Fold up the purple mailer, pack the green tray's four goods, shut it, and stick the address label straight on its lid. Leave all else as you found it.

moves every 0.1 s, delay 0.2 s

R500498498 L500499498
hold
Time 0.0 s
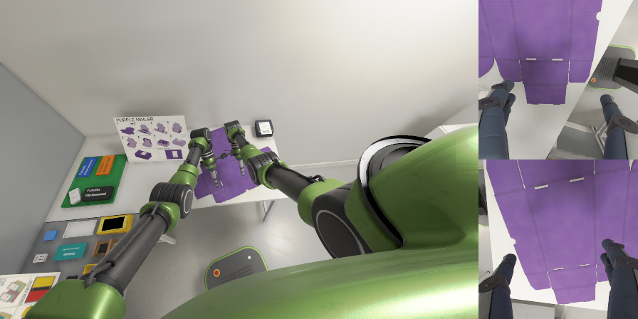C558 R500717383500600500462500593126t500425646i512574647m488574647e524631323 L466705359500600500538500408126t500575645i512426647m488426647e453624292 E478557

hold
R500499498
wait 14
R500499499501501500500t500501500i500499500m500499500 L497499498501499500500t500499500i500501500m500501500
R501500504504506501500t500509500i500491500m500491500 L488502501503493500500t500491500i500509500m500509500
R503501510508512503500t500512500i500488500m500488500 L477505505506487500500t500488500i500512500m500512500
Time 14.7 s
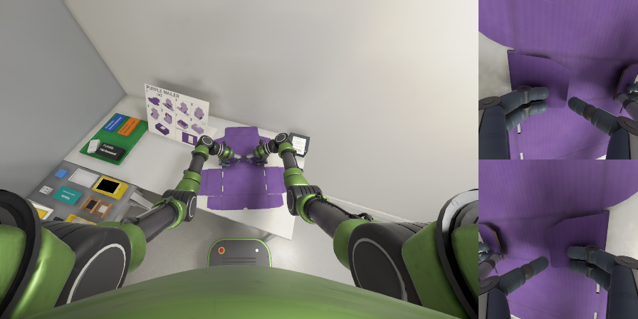C561 R524724371469595498595531504025t500478629i512520630m488520630e558643293 L492724370531595501595469504025t500522629i512480629m488480630e451645288 E500560

R522468499i500502501m500504502 L478468497
R536457501 L465457498i500499501m500496502
R545459497500500499500m500500501 L455460494501500501500m500499500
R549477483500500493500m500498499 L452477480500500507500m500501499
R549495467500500487500 L453495465499500513500m500502499
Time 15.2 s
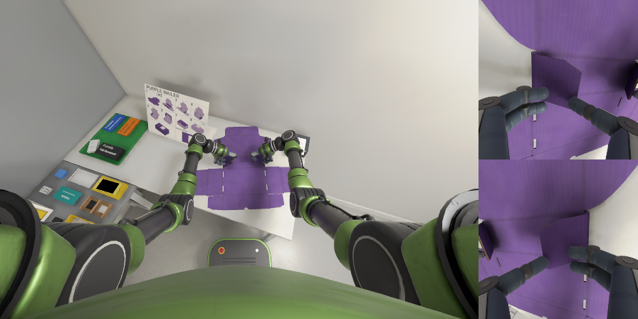C561 R536712371470595499595530504028t500477630i512521631m488523632e561645288 L480712368530595502595470504028t500522629i512479631m488476632e448648282 E500560

R546509453500500483500 L458508450499500517500m500502499
R540514444500500484500 L464513442499500516500
R531515437500500488500 L474514436499500511500
R522515436 L483514436
R513510453 L491509453
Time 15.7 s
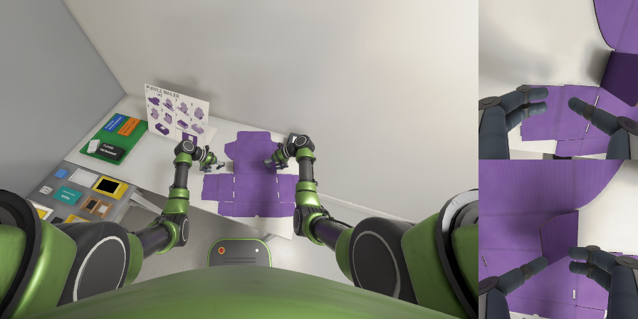C561 R552715354487599500599513504027t500477630i512521631m488522631e562653270 L465715350513599501599487504027t500522629i512479631m488478631e446655263 E500560

R506505474 L497505474
hold
hold
hold
hold
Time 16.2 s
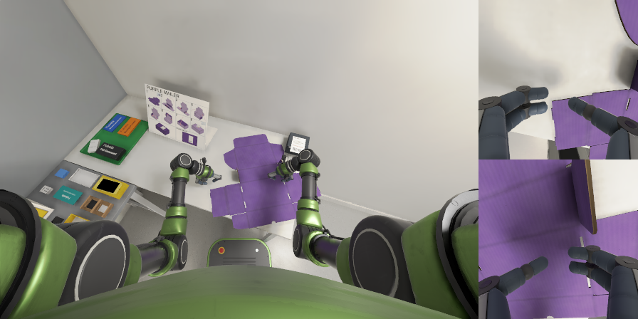C561 R555718342490599500599510504027t500478630i512521631m488522631e561655259 L463718339511599500599489504027t500522629i512479631m488478631e446656252 E500560

hold
hold
R512501501505495499500 L520500495502498502500
R524502504509491498500 L540500492504496503500
R530504510512488498500 L556501488506494503500
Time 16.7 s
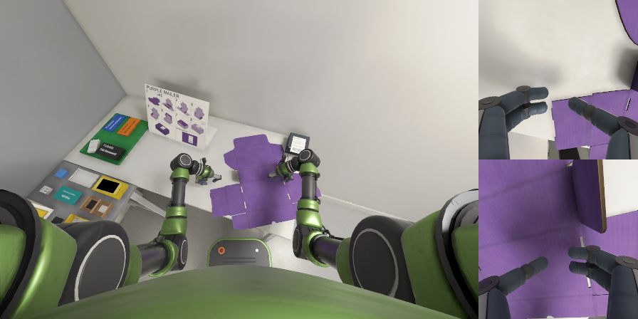C561 R557718343490600502599510507027t500478630i512521631m488522631e561655259 L466718338510600501599490505027t500522629i512479631m488478631e447656251 E500560

R527506516511489498500 L561500487506493503500
R514508527508492498500 L561500486507493502500
R503509536 L561500488507493502500
R495509538 L560503493506493502500
R493507533 L555504502506494502500
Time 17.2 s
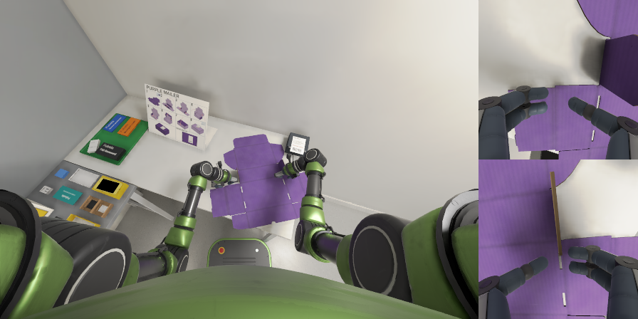C560 R564721353491599512598506520027t500478630i512521631m488522631e563654266 L491718334504599510599495514027t500522629i512479631m488478631e447657243 E500560

R495504521 L537507518
L517509531503498500500
L502509537
L496508533
L496505522
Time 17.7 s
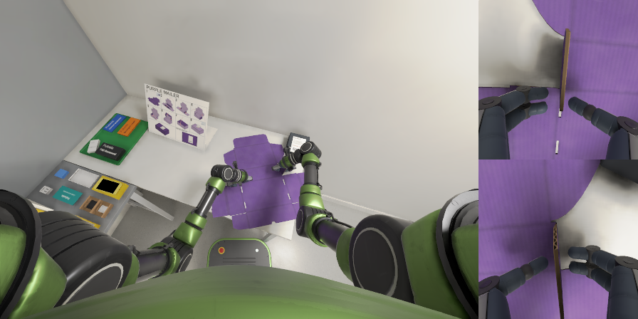C561 R563723360492599512598506520027t500478630i512521631m488522631e565652274 L502722343502599515598496518027t500522629i512479631m488478631e450656251 E500560

L497502510
hold
Rt500504500i500496500m500496500 Lt500496500i500504500m500504500
Rt500505500i500495500m500495500 Lt500495500i500505500m500505500
Rt500505500i500495500m500495500 Lt500495500i500505500m500505500
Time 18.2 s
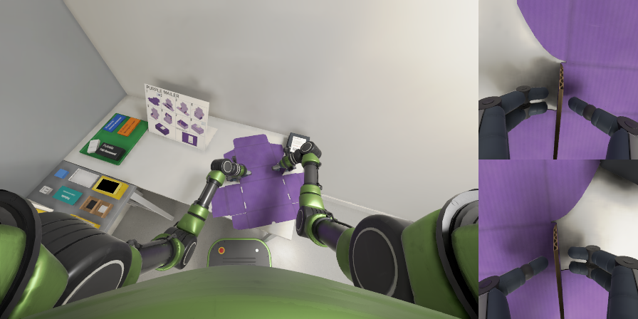C561 R563723360492599513598506520026t500478630i512521631m488521630e565652274 L501723347502599515598495518026t500522629i512479631m488479631e452656256 E500560

Rt500505500i500495500m500495500 Lt500495500i500505500m500505500
Rt500505500i500495500m500495500 Lt500495500i500505500m500505500
Rt500505500i500495500m500495500 Lt500495500i500505500m500505500
Rt500505500i500495500m500495500 Lt500495500i500505500m500505500
Rt500505500i500495500m500495500 Lt500495500i500505500m500505500
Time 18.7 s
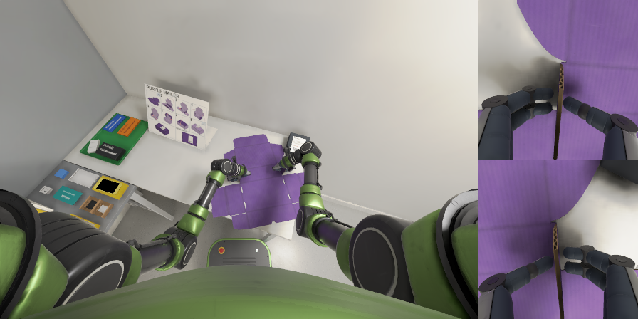C561 R563723360492599513598506520009t500487630i512513631m488513631e565652274 L501723347502599515598495518009t500513629i512487631m488487631e452656256 E500560

Rt500505500i500495500m500495500 Lt500495500i500505500m500505500
Rt500505500i500495500m500495500 Lt500495500i500505500m500505500
Rt500504500i500495500m500495500 Lt500498500i500503500m500505500
Rt500503498i500498499m500498499 Lt500496497i500504498m500503498
Rt500507494i500495496m500495496 Lt500491493i500507495m500506495
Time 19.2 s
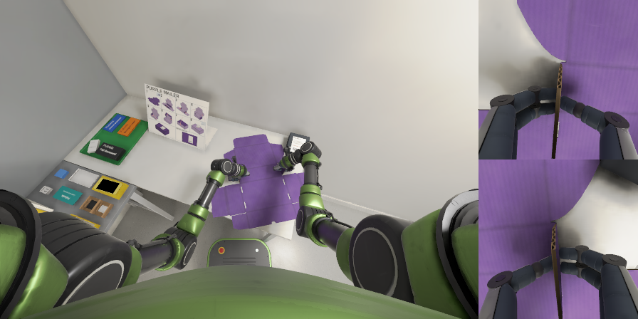C561 R563722360492599513598506520000t500492631i512508632m488508632e565652274 L501722347502599515598495518000t500509630i512492632m488492632e452656256 E500560

Rt500512490i500491493m500492493 Lt500487490i500510493m500509493
Rt500512490m500491493 Lt500488491
Rt500512492i500490495m500490495 Lm500509495
Ri500490495
hold
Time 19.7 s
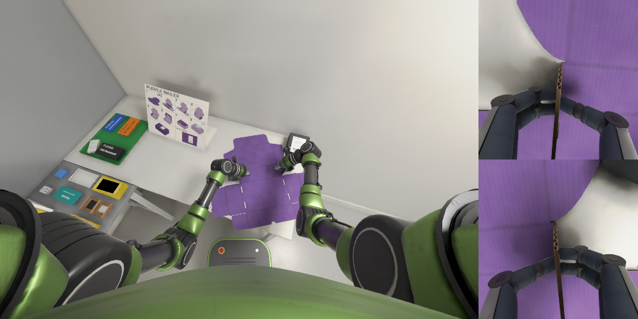C561 R563723360492599513598506520000t500493628i512508630m488508630e565652274 L501723347502599515598495518000t500507628i512492630m488493630e452656256 E500560

hold
R498499500 L500499500
hold
hold
L500499500
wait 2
R497500500 L498499502
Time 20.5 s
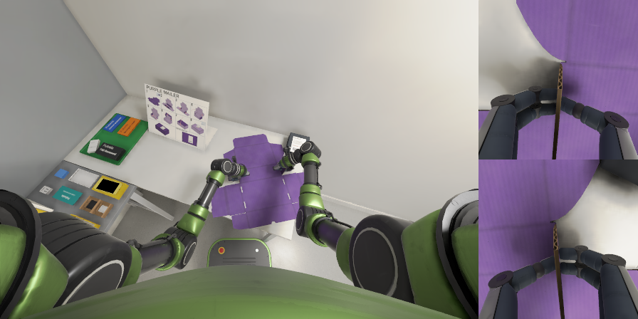C561 R563723360492599513598505520000t500493628i512508630m488508630e565652274 L501723348502599515598495518000t500507628i512492630m488493630e452656256 E500560

R494500501500501500500 L495499504500501500500
R489499503500502500500 L489499509500503500500
R484499505500504500500 L483499514500504500500
R478499508500505500500 L477499520500505500500
R473499510500506500500 L473499523500506500500
R470499511500506500500 L470499526500507500500
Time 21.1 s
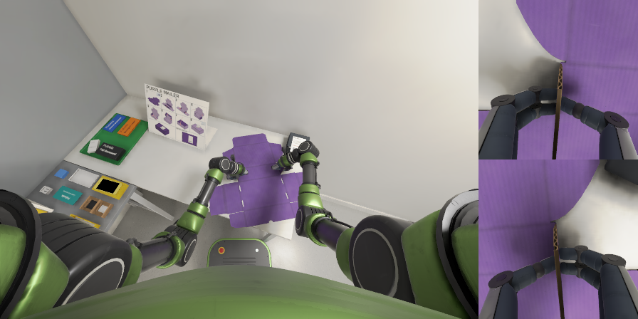C561 R558723362493599513599505516000t500493628i512508630m488508630e563651274 L496723352502599515599496515000t500507628i512492630m488493630e452655259 E500560

R468499511500507500500 L468499527500507500500
R468499511500507501500 L468499527500507499500
R469499510501507501500 L469499526500507500500
R473499509501506501500 L472498523500506500500
R476499507501505500500 L477498520500505500500
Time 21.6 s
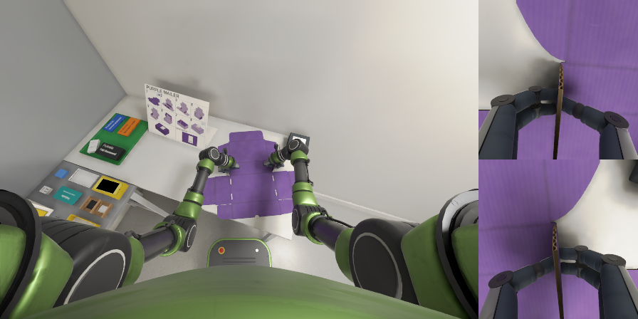C561 R546723367494599513600505506000t500493628i512508630m488508630e560651276 L484723363504599514600495505000t500507628i512492630m488493630e451653270 E500560

R482499505500504500500 L483498515500504500500
R487499503t500508495i500492496m500492496 L488499510500503500500t500492495i500508496m500507496
Rt500503499i500497499m500497499 Lt500497499i500503499m500503499
Rt500499500i500501500m500501500 Lt500501500i500499500m500499500
Rt500498500i500502500m500502500 Lt500502500i500498500m500498500
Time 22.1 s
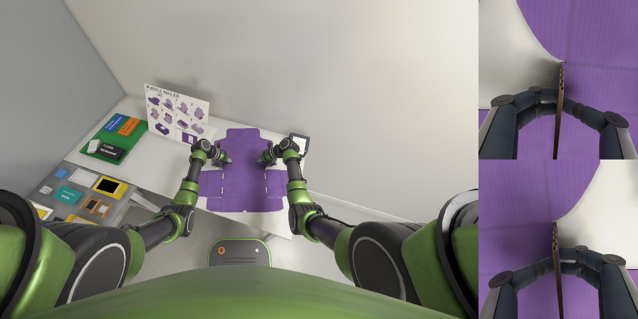C561 R539723369495599514600505501000t500493629i512508630m488508630e558651277 L477723369505599514600495500000t500507628i512492630m488493630e450650277 E500560

Rt500497499i500503500m500503500 Lt500503499i500497499m500497499
Rt500496499i500504500m500504500 Lt500504499i500496499m500496499
Rt500487500i500512500m500512500 Lt500513500i500488500m500488500
Ri500510500 Lt500511501
Rm500508500 Li500492501
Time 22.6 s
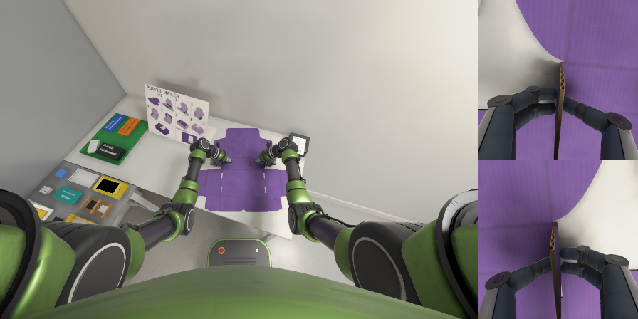C561 R539723369495599514600505501009t500487629i512513631m488513631e558651277 L476723369505599514600495500009t500513628i512487630m488487630e450650277 E500560

hold
R500499496 L500499495
R500496477499501500500 L500497477499500500500t500501500
R501494455498500500500 L499494455498500500500
R506494438496500501500 L493493438496500499500
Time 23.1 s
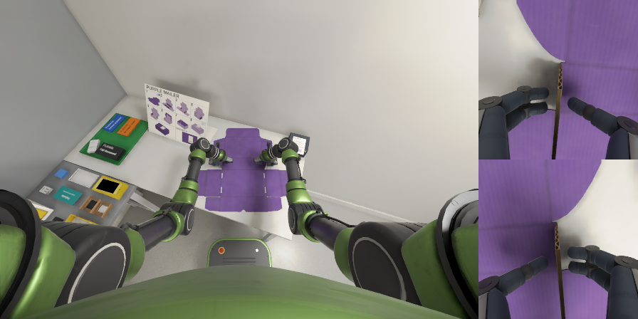C561 R539723369495599514600505501026t500478629i512521631m488521631e558651275 L476722369505599514600495500025t500521629i512479631m488479630e450651275 E500560

R512494433495500502500 L487494432495500499500
R520496433494500502500 L479497433494500498500
R526499436493500503500 L474499436493500497500
R529501438493500503500 L471501438493500497500
R530502438493500503500 L470501438493500497500
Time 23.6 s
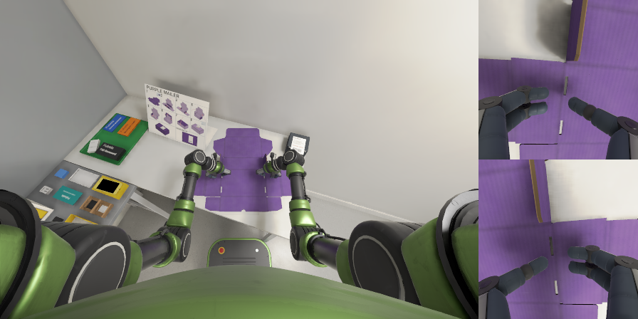C560 R545720342492599507600508500026t500478629i512521631m488521631e558656253 L471721342507599507600493500026t500522629i512479631m488479630e447656252 E500560

R528503436495499502500 L471503436
R526505438 L474505438497501499500
R517504455498500500500 L482504455
R509503476 L491502476
L497501492499500500500
